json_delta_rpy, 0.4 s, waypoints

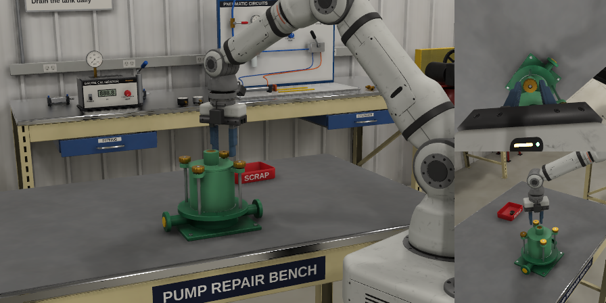R 661 55 174, 0 0 -100, -92 -40 0, 37. Camera -557 1069 544, 74 -63 -23, -65 -76 -2

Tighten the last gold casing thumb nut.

{"arm": {"position": {"x": 0.3, "y": 0.1, "z": 0.3}, "rotation": {"roll": 0.1, "pitch": 0.6, "yaw": 56.4}}}
